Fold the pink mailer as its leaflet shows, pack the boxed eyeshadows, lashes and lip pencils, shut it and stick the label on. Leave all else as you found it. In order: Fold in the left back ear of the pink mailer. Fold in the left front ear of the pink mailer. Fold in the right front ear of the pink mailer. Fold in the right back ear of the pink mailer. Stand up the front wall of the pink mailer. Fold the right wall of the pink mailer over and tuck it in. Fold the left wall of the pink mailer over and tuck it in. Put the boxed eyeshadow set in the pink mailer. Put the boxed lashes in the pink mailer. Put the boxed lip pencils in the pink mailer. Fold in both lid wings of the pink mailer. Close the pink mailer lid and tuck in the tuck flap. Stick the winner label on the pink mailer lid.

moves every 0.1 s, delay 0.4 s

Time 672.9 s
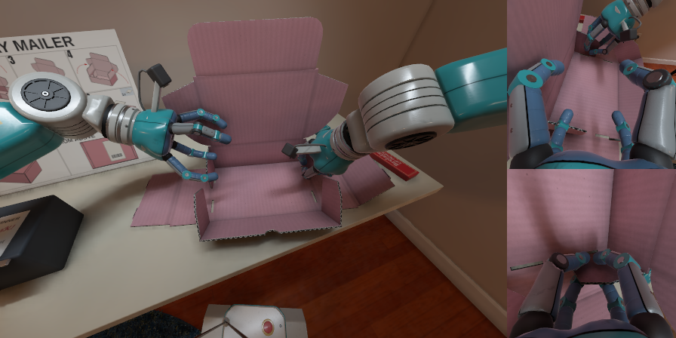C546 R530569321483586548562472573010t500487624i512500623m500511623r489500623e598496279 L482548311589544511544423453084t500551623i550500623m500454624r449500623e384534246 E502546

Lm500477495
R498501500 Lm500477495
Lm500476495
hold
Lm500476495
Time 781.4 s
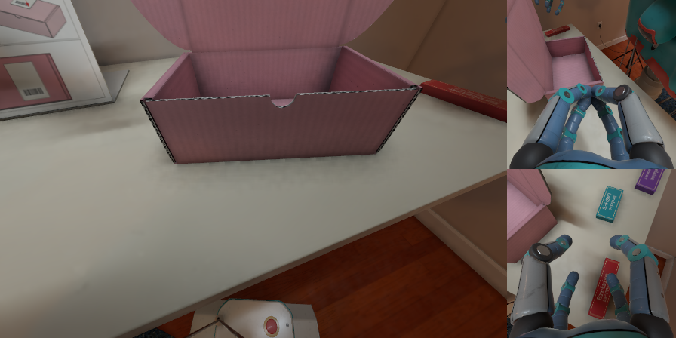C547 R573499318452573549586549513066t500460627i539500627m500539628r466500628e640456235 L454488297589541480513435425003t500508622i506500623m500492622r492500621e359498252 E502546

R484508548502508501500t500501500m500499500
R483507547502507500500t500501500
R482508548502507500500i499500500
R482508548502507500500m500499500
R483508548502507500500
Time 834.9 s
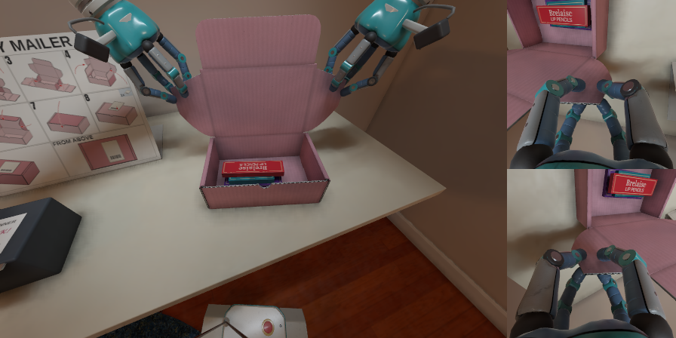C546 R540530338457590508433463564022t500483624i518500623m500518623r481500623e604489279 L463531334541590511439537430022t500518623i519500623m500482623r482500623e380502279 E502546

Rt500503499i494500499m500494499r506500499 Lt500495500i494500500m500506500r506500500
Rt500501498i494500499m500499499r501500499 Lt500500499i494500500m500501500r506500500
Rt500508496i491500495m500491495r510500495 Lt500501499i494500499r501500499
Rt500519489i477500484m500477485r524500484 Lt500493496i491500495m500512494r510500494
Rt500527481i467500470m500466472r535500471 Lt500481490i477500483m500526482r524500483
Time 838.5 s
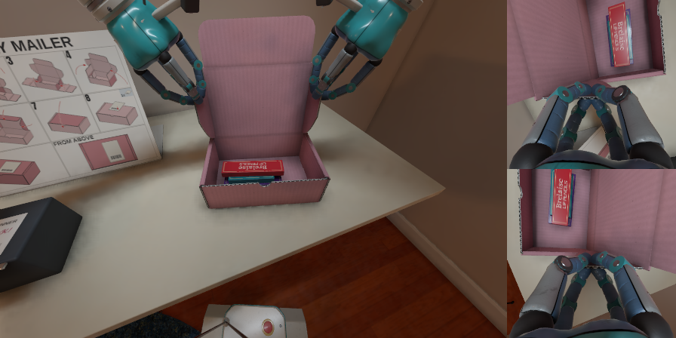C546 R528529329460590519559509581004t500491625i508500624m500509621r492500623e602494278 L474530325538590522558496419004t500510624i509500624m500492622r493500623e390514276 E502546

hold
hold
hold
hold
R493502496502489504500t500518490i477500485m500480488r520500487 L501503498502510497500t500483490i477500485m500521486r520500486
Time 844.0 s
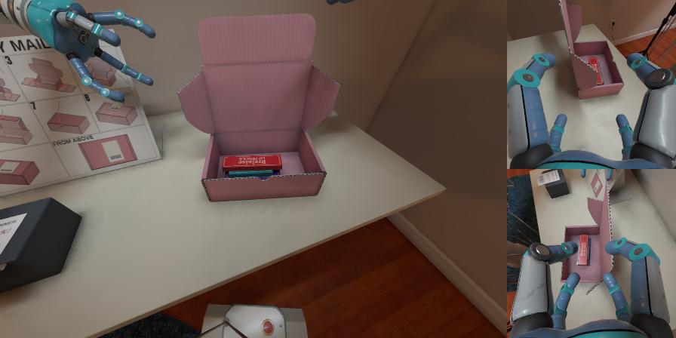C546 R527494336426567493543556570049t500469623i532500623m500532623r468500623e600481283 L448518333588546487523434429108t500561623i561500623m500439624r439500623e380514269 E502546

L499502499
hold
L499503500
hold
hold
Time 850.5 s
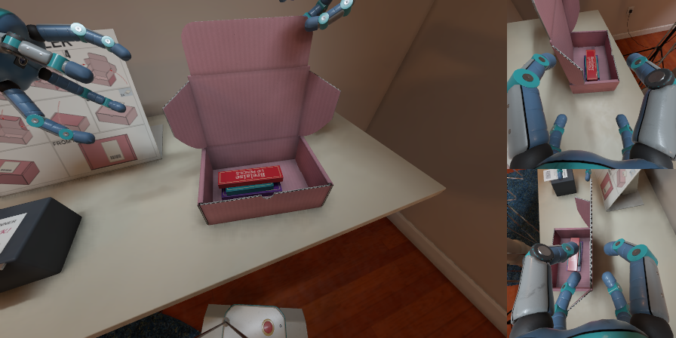C546 R515502334427567485535555575046t500470623i529500623m500530623r471500623e592484287 L449520309584554503541439432108t500561623i561500623m500439623r439500623e365518244 E502546

L498502499500500500500
hold
hold
hold
L497503500
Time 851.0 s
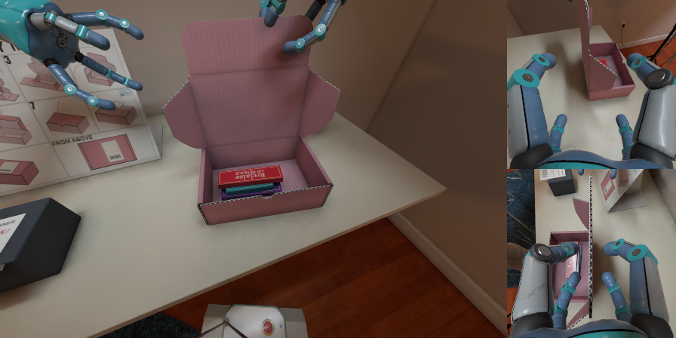C547 R509508333427567485536555575046t500470623i529500623m500530623r471500623e589487287 L448518325589546497531434431108t500561623i561500623m500439623r439500623e371516258 E502546

R499500499 L496504500
hold
hold
hold
R498501500t500506500i495500500m500495500r505500500
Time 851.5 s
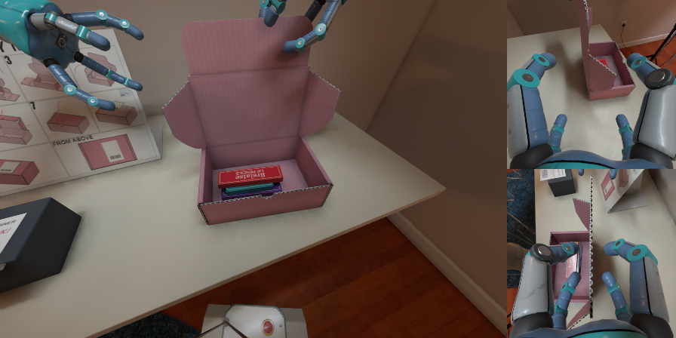C546 R509508333427567486535555575046t500470623i529500623m500530623r471500623e589487287 L448518325589546497532435431108t500561623i561500623m500439623r439500623e371516258 E502546

hold
Rt500506500i495500500m500495500r505500500
Rt500506500i495500500m500494500r505500500
Rt500506500i495500500m500494500r505500500
Rt500506500i495500500m500494500r505500500
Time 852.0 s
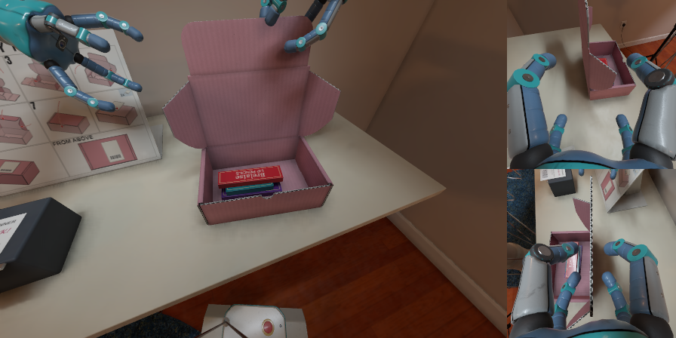C546 R509508333427567486535555575046t500470623i529500623m500530623r471500623e589487287 L447519325589546497532435431108t500561623i561500623m500439623r439500623e371516257 E502546

Rt500506500i495500500m500494500r505500500
Rt500506500i495500500m500494500r505500500
Rt500506500i495500500m500494500r505500500
Rt500506500i494500500m500494500r506500500
Rt500506500i494500500m500494500r506500500
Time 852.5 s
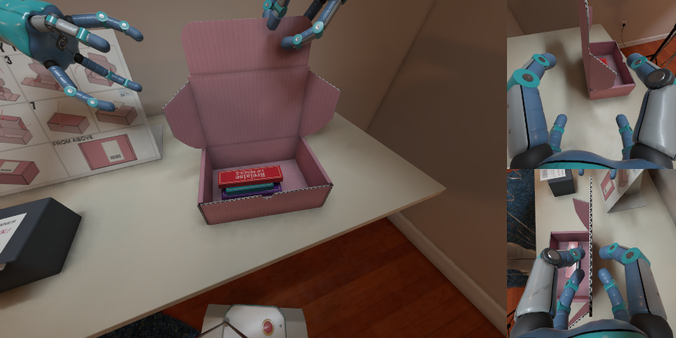C546 R509508333427567486535555575028t500480624i522500623m500522623r478500623e589487287 L447519325589546497532435431108t500561623i561500623m500439623r439500623e371516257 E502546

Rt500506500i494500500m500494500r506500500
Rt500506499i494500499m500494499r506500499
Rt500501499i494500499m500498499r506500499
Ri499500500r506500500
R498502499i499500499r505500500
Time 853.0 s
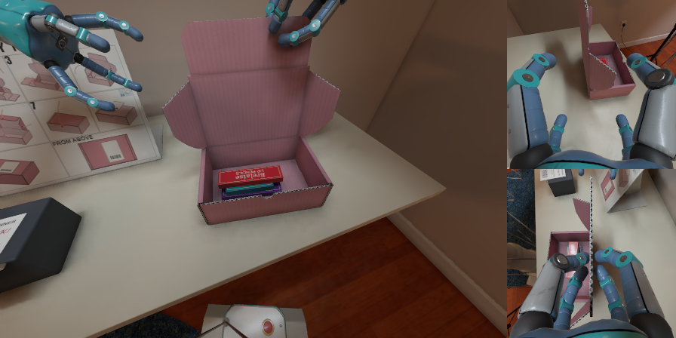C546 R509508333427567485535555575010t500489624i514500624m500513624r486500624e589487287 L447519325589546497532435431108t500561623i561500623m500439623r439500623e371516257 E502546

Rt500511494i487500492m500485492r512500493
Rt500521487i472500480m500471480r525500480
Rt500529478i463500467m500462466r534500466
Rm500464467
Ri466500469
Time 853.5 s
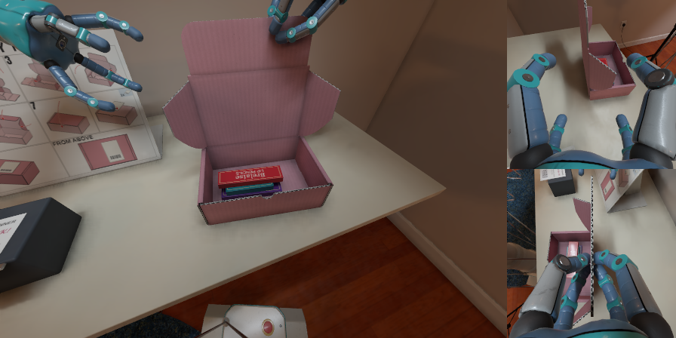C546 R509508333427567486535555575007t500491624i511500624m500511624r492500624e589487287 L447519325589546497532435431108t500561623i561500623m500439623r439500623e371516257 E502546

hold
Rm500465468
hold
hold
R497501500
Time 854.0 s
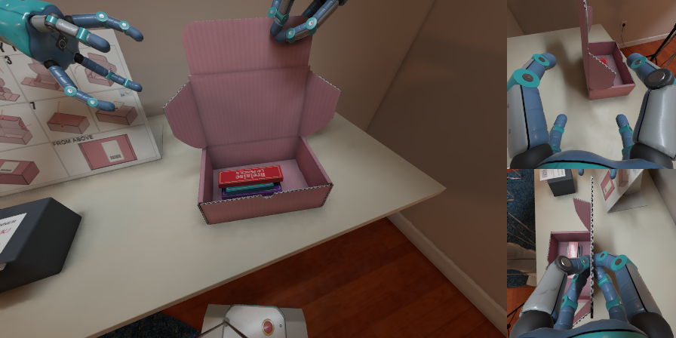C546 R509508333427567486536555575001t500494623i508500622m500508623r493500622e589487287 L447519325589546497532435431108t500561623i561500623m500439623r439500623e371516257 E502546

hold
hold
hold
hold
hold
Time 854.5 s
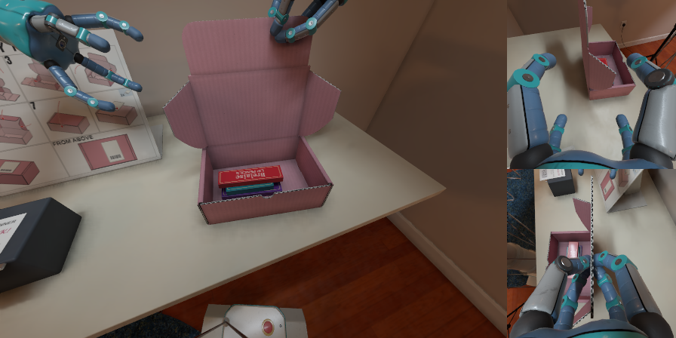C546 R509508333427567486536555575001t500494623i508500622m500508623r493500622e589487287 L447519325589546497532435431108t500561623i561500623m500439623r439500623e371516257 E502546

hold
R497502499t500526480r533500467
R497502499499500500500
hold
hold
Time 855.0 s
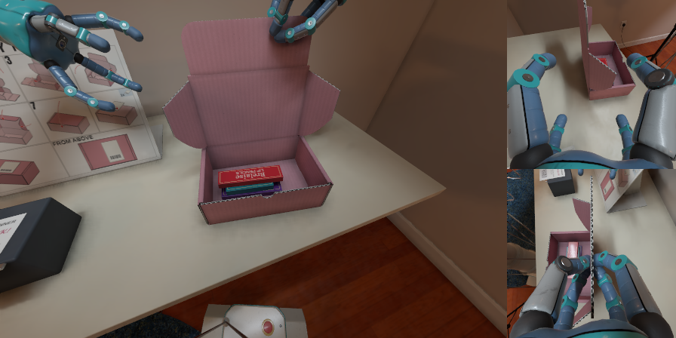C546 R509508333427567486536555575001t500494623i508500622m500508623r493500622e588487287 L447519325589546497532435431108t500561623i561500623m500439623r439500623e371516257 E502546

R498502498502500500500
R498503494510500501500
R499504491516500502500r534500466
R499505489519500502500
R499506490519500502500
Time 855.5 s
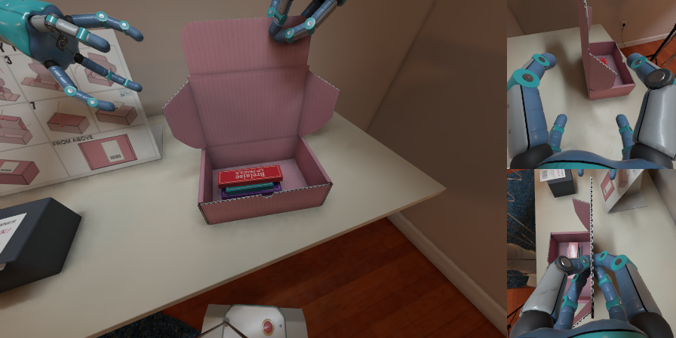C546 R509508333427566485535556575001t500494623i508500622m500508623r493500622e588487287 L447519325589546497532435431108t500561623i561500623m500439623r439500623e371516257 E502546

R499507490519500502500
R499507490519500502500
R499508491519500502500
R498509491520499502500
R498510491520499502500
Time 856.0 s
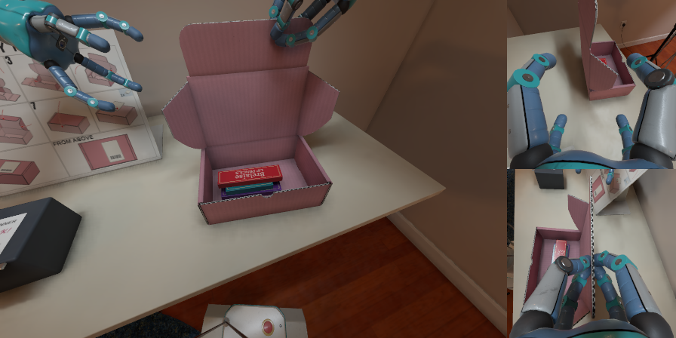C546 R509508330424564503534535587000t500494622i508500622m500508623r493500622e597491282 L447519325589546497532435431108t500561623i561500623m500439623r439500623e371516258 E502546

R497511491519500502500
R496511490519500502500
R496512490519499502500
R496513490519499502500r534500465
R496512491516499501500
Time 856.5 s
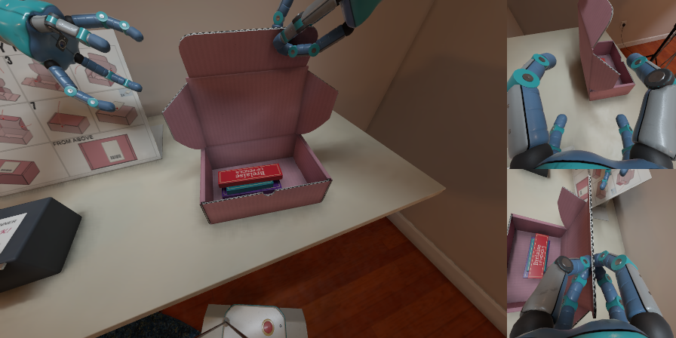C546 R510510325420555524532505595000t500494622i508500622m500508623r493500622e605498274 L447519325589546497532435431108t500561623i561500623m500439623r439500623e371516258 E502546

R495509494509499500500
hold
hold
hold
R494508495507499500500
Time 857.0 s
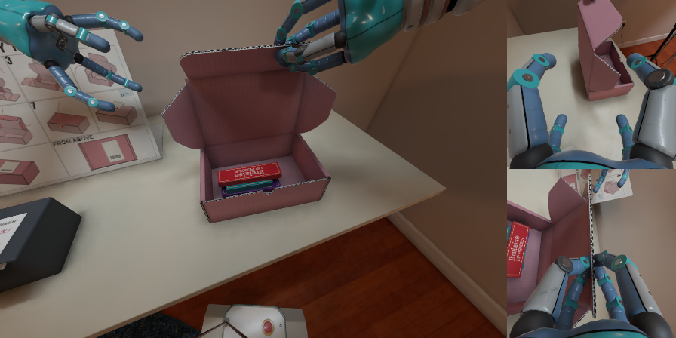C546 R510514322417539540533475591000t500494622i508500622m500508623r493500622e608510264 L447518325589546497532435431108t500561623i561500623m500439623r439500623e371516258 E502546

R494512493514499501500e523501474
R495513491517499501500e523502472
R494513491517499501500e523500473
R494513493517499502500t500525481i466500470m501465469r534500464e523496476
R493513493517499502500e523493479
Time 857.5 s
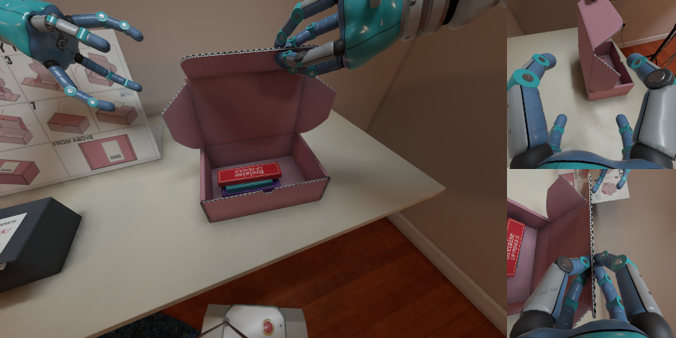C546 R510514322417535543533469589000t500494622i508500622m500508623r493500622e608512261 L447519325589546497532435431108t500561623i561500623m500439623r439500623e371516258 E502546

R493513494517500502500e523489483
R494513495517500502500e523486488
R495513496518500501500
R496513497518500501500
R497512499517500502500
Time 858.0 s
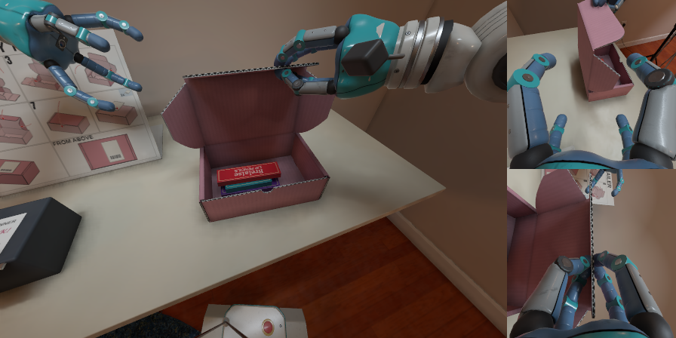C546 R510518320415518550535447578000t500494623i508500622m500508623r493500622e607522251 L447518325589546497532435431108t500561623i561500623m500439623r439500623e371516258 E502546

R498512500517501502500
R498512500517501501500
R497512499516500501500
R497508499510500500500m501466469r535500463
hold
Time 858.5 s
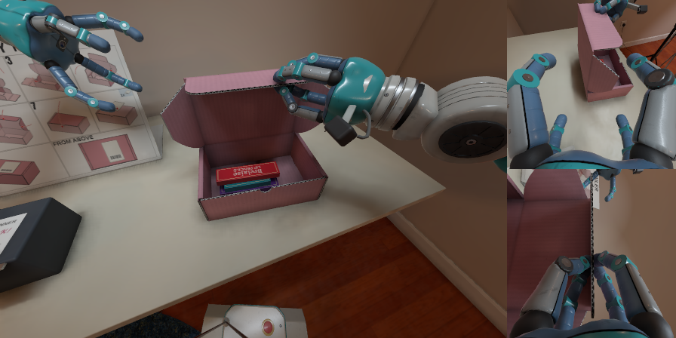C546 R510522320416494553540426555000t500494623i508500622m500508623r493500622e606525246 L447519325589546497532435431108t500561623i561500623m500439623r439500623e371516258 E502546

hold
Rt500521485i471500477m501471477r530500472
R497502499t500508495i488500493m500487493r514500491
Rt500499500i501500500m500501500r499500500
R497501499t500498500i502500500m500502500r498500500
